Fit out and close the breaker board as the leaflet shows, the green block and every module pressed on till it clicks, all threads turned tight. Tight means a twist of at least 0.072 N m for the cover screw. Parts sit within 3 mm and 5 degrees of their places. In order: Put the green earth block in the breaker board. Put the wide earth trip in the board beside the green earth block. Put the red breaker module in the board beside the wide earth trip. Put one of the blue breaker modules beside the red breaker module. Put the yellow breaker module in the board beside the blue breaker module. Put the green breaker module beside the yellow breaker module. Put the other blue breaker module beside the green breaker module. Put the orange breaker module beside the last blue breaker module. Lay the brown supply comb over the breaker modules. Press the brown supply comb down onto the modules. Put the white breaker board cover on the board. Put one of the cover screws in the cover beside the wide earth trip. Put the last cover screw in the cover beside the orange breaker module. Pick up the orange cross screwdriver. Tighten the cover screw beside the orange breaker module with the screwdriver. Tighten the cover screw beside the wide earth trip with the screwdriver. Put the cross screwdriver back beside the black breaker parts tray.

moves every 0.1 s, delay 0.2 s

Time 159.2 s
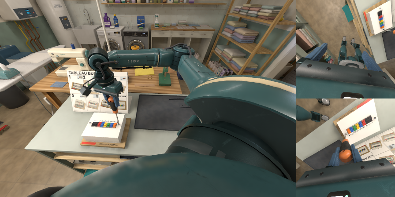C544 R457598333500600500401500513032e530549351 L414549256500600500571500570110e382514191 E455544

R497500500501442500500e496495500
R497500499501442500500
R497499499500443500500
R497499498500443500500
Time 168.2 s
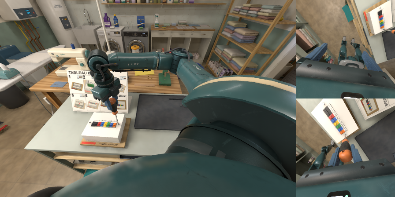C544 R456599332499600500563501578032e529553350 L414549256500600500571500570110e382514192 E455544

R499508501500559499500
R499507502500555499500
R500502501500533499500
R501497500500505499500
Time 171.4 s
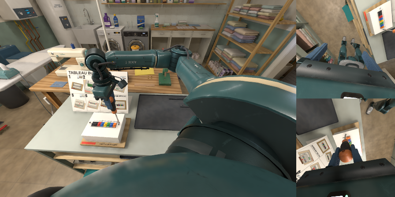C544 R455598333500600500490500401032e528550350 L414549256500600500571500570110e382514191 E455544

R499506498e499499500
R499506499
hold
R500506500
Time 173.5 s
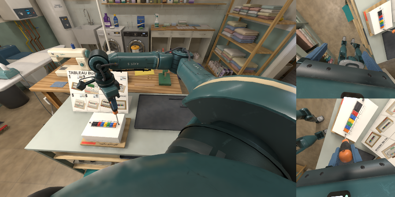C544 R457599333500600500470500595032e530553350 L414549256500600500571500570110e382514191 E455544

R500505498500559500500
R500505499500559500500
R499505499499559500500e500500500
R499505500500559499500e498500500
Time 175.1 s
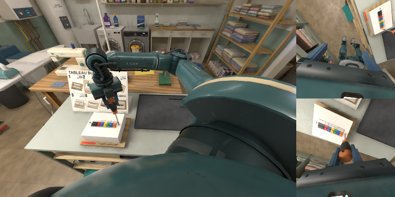C544 R457597331499600500573500569032e530553350 L414549256500600500571500570110e382514191 E455544

R501500502501442500500
R500500502500442500500
R499500502500442500500
R499500502500442500500
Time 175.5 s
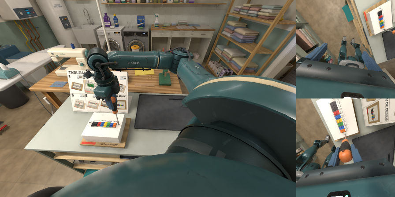C544 R457597332500600500496500600032e530552350 L414549256500600500571500570110e382514191 E455544

R499500502500442500500
R498500501500442500500
R498500501501443501500
R498500501501443501500
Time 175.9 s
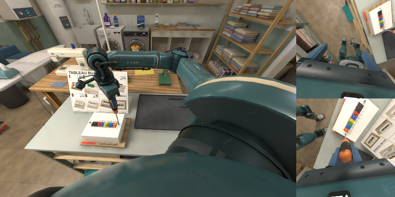C544 R457597333500600500421500562032e529552350 L414549256500600500571500570110e382514191 E455544

R498499500500442500500
R497499499500442500500e496495500
R498500499501442500500
R499500499501442500500
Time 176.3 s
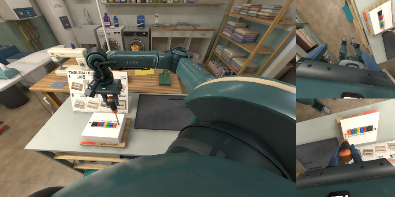C544 R456597333500600500402500481032e529551350 L414549256500600500571500570110e382514191 E455544

R499500498500443500500
R499500498500443500500
R499500498500446500500
R499500499501466500500
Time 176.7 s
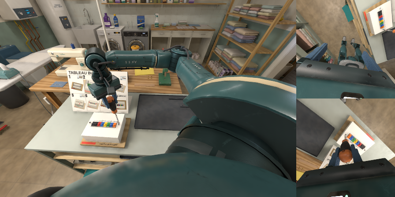C544 R455597332500600500450500413032e528551350 L414549256500600500571500570110e382514191 E455544

R500499500500487500500
hold
R500500500
hold
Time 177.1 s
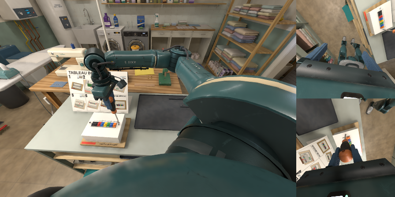C544 R455597332500600500490500401032e528550350 L414549256500600500571500570110e382514191 E455544

R499503500
R498505501
R498507500
R499506500
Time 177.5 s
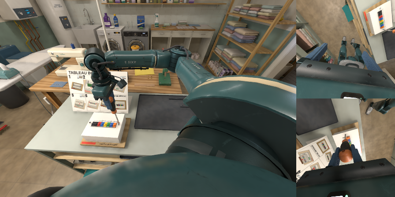C544 R454598332500600500490500401032e528551350 L414549256500600500571500570110e382514191 E455544

R500504500
hold
hold
R501504502500525500500
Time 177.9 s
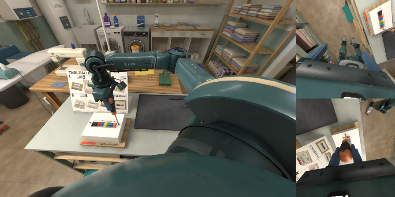C544 R454600332500600500490500401032e527552350 L414549256500600500571500570110e382514191 E455544

R501505503500549500500
R502505503500558500500
R502505503500559499500e502501500
R503505502500559499500e502501500
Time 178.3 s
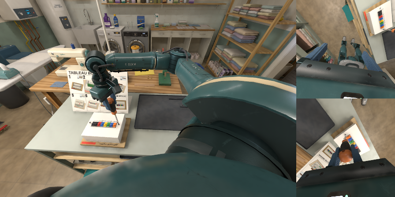C544 R454600333500600500438500421032e528552350 L414549256500600500571500570110e382514192 E455544

R503505502500559500500e503502500
R504505501500559500500
R504505500499559500500
R503505500499559500500
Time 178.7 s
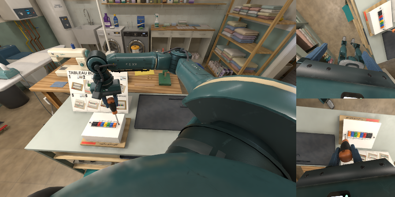C544 R455600334500600501400500496032e529552350 L414549256500600500571500570110e382514191 E455544

R502505499499559499500
R502505498499559499500
R502505498499559500500
R501505498499559500500
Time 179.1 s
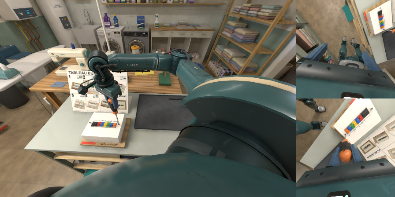C544 R456600333500600501432500574032e529554350 L414549256500600500571500570110e382514191 E455544

R501505498499560500500
R500505498499560500500
R499505498500559500500
R499505498500559500500e500501500
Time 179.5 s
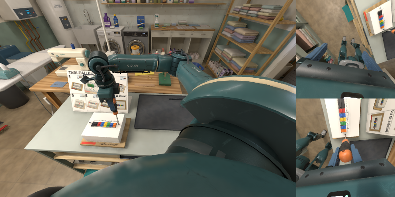C544 R457600332500600500513500599032e529555350 L414549256500600500571500570110e382514192 E455544

R499505499500559500500
R498505500500559501500
R498505500500559500500
R498505500500559500500
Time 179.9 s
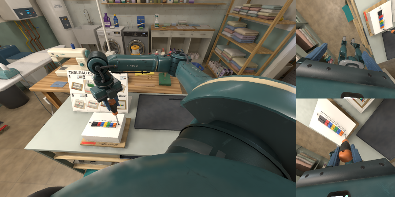C544 R456600331500600500584500554032e529556350 L414549256500600500571500570110e382514192 E455544

R499505501500555500500
R499500500500532500500
R500495500500505500500
R501494500500475500500
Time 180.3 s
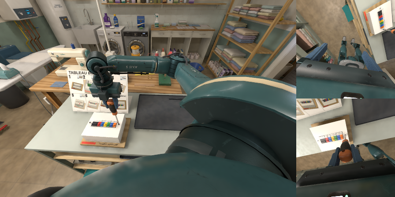C544 R456600331500600500599500487032e528557350 L414549256500600500571500570110e382514191 E455544

R502496500500454500500
R502499500501444500500
R502500501501442501500
R502500502500442501500
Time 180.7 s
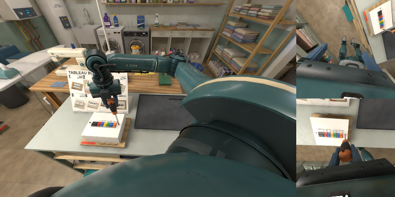C544 R456598331500600500591500542032e528556350 L414549256500600500571500570110e382514191 E455544

R501500502500443500500
R501500502500443500500
R500500502500442500500e502494501
R500500503501442501500
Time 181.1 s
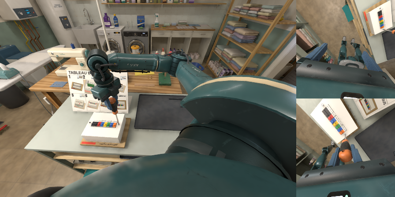C544 R457598332500600500517500599032e529555350 L414549256500600500571500570110e382514191 E455544

R500499502501442501500
R499500501500442500500
R498500502500442500500
R498500502501442500500
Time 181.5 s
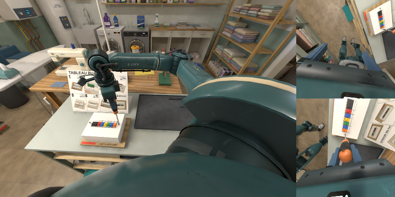C544 R457599333500600500445500584032e530554350 L414549256500600500571500570110e382514191 E455544

R498499501501443500500
R498499500500443500500
R498500500500442500500
R498500500501442500500
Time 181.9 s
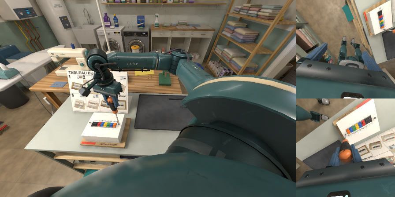C544 R456598333500600500401500513032e529553350 L414549256500600500571500570110e382514191 E455544

R498500499501442500500
R498500498500442500500e500495501
R498500498500442500500
R499499499500443500500
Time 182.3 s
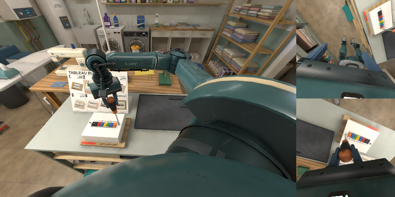C544 R455598333500600500426500433032e528552350 L414549256500600500571500570110e382514191 E455544

R499499498500447500500
R500500498500466500500
R500500499500487500500
hold
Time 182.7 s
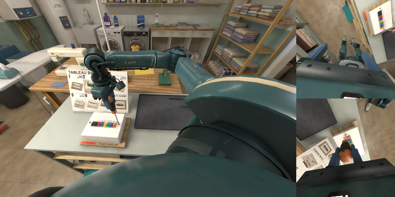C544 R454598332500600500487500401032e528551350 L414548256500600500571500570110e382514191 E455544

hold
R501506500
R501510500500504500500
R501508501500524500500
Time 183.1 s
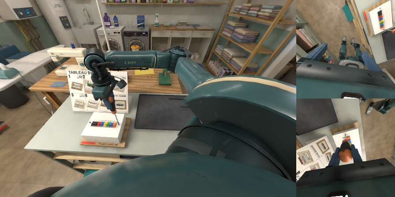C544 R455599332500600500489500401032e528551350 L414548256500600500571500570110e382514191 E455544

R501505502500546500500
R501505503500557499500
R502505503500559499500
R503505502500559500500
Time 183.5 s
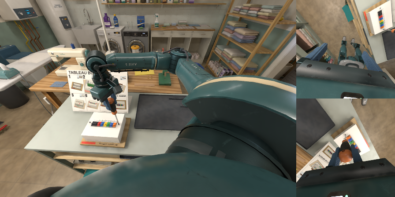C544 R455600333500600500438500421032e528552350 L414549256500600500571500570110e382514192 E455544

R503505502500560500500
R503505502500560499500
R503505501499556499500
R502505501500535499500
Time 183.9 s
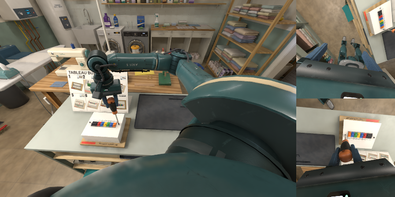C544 R455600333499600500400499497032e529554350 L414548256500600500571500570110e382514192 E455544

R501505500500513499500
R501505501
hold
R501505501500504499500
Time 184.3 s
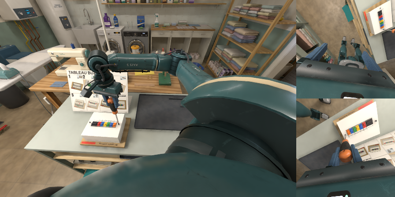C544 R456600333499600500404499527032e529554350 L414548256500600500571500570110e382514192 E455544

R502505500500523499500e501499500
R503505500500542499500
R503505499500551499500
R502505499500550499500
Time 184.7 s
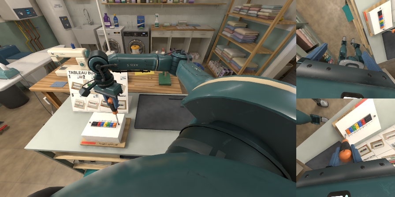C544 R456600333499600500417499556032e530554350 L414549256500600500571500570110e382514192 E455544

R502505500500532499500
R501505501500513499500
R501505501
hold
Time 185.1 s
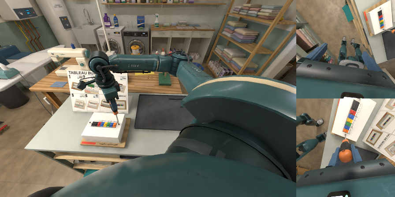C544 R456600333499600500451499587032e530555350 L414549256500600500571500570110e382514192 E455544

R501505501500500499500
R501504501500497499500
R501503501500494499500
R501497500
R500490500
